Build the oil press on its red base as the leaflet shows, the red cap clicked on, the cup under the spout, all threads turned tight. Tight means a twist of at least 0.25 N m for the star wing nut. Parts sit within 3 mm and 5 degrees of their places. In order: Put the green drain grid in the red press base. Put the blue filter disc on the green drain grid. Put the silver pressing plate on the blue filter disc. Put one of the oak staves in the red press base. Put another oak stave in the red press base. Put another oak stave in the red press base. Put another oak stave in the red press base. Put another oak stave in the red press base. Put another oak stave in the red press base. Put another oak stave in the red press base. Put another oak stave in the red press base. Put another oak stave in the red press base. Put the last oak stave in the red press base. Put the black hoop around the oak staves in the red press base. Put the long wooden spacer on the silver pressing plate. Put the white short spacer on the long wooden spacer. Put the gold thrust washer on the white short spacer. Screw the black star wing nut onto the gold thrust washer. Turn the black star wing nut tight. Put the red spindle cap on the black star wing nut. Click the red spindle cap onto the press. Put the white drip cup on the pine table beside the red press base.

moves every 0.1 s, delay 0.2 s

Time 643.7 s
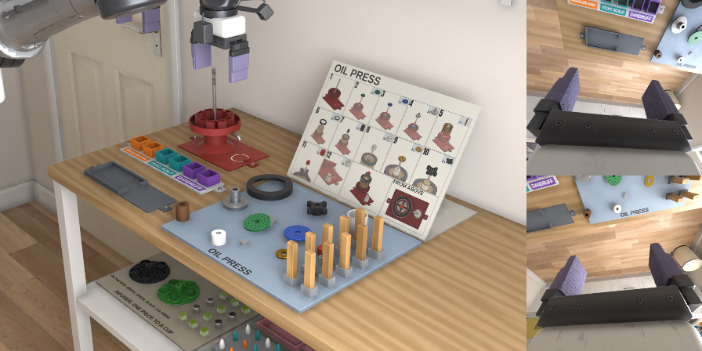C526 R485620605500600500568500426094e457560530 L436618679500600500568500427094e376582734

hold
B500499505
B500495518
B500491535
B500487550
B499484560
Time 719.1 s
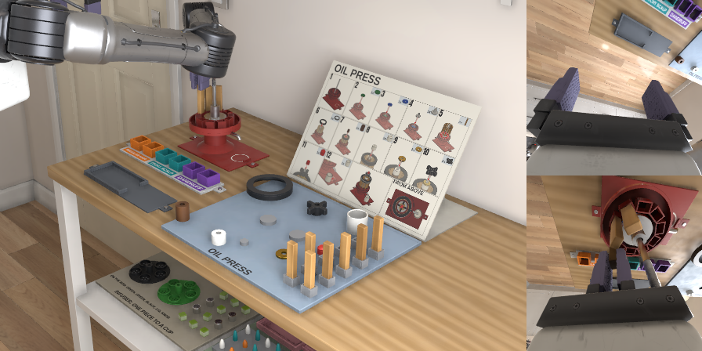C526 R466671730500600500587500451015e477621649 L400618690500600500583500444094e332582734

hold
hold
hold
hold
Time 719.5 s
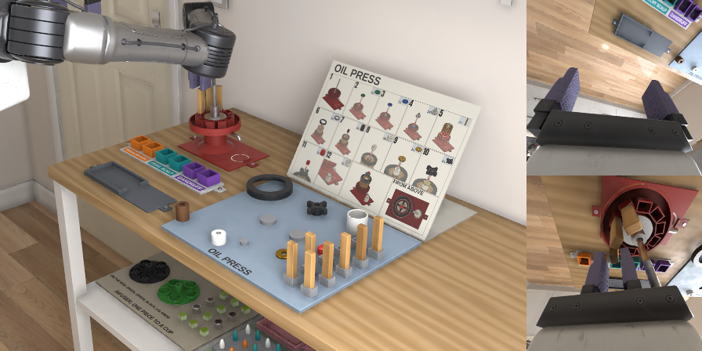C526 R466671730500600500587500451021e477621649 L400618690500600500583500444094e332582734

R500491500500499500500
R500481500500498500500
R500467500500496500500
R501457499500493500506
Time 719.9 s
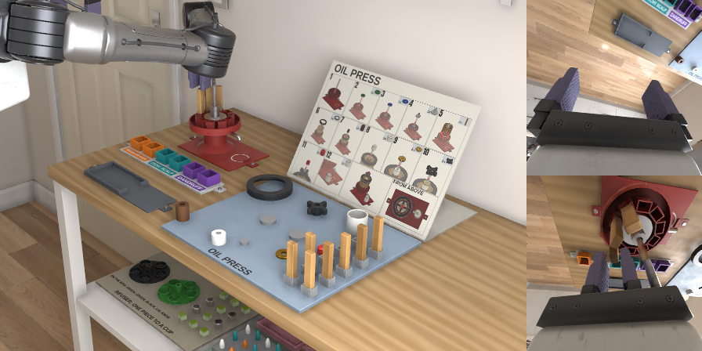C526 R466668730500600500588500452021e477620649 L400618690500600500583500444094e332582734

R504452491500490500500e512475492
R508455481500488500500
R513470466500487500500
R517488455500487500500
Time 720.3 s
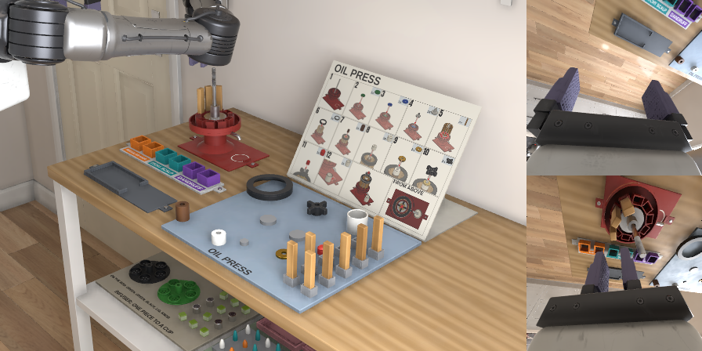C526 R467650727500600500593500462027e482610646 L400618691500600500583500444094e332582734

R520504449500488500500
R520511448499489500500
R520513448499490501500
R520513449500491501500
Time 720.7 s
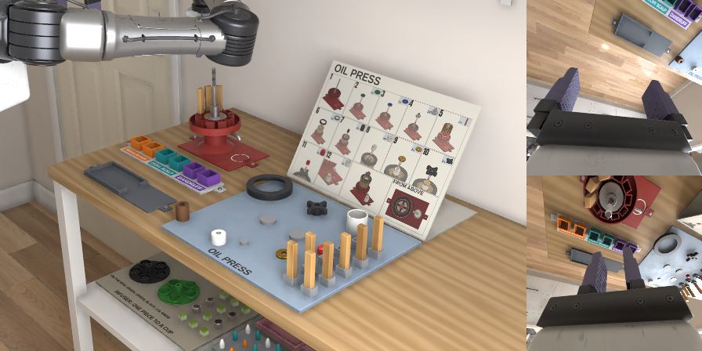C526 R474646708500600501598500480027e493611626 L400618690500600500583500444094e332582734

R520514449500491500500e513497447
R520513449499490500500
R520513449499490500500
R520513449500490500500
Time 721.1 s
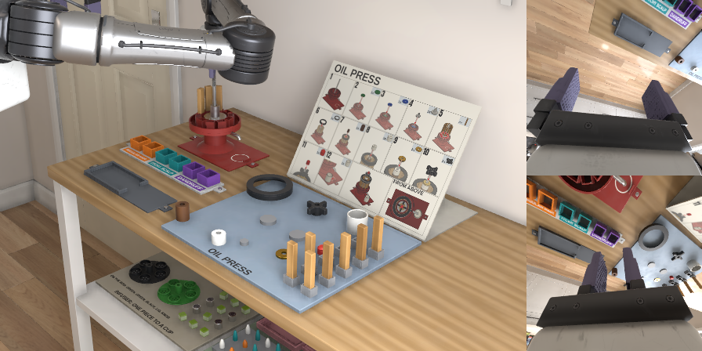C526 R483652686500600500600500495027e499610602 L400618690500600500583500444094e332582734

R520513449500490500500
R520512449500491500500
R520512450500491500500
R519512450500490500500
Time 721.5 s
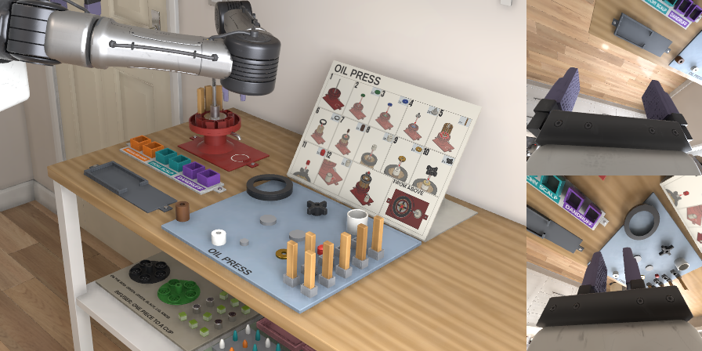C526 R492657663500600500599500510027e499607579 L400618690500600500583500444094e332582734

R519512449499490500500
R520512449499490500500
R520513449500490500500
R520513449500491500500
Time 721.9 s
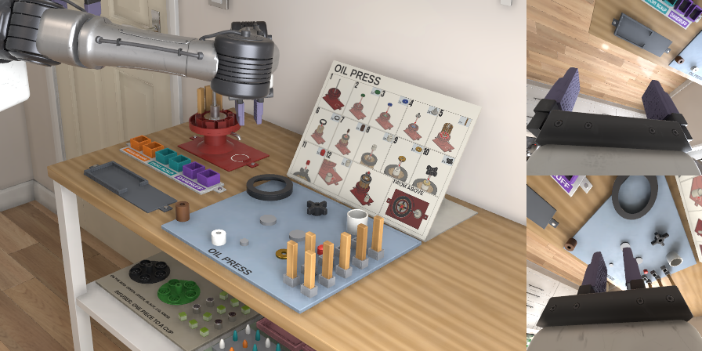C526 R500662641500600500597500525027e494600559 L400618690500600500583500444094e332582734

R520512450500491500500
R520512450500490500500
R520512449500490500500e483484473
R520512449500490500500e484487477
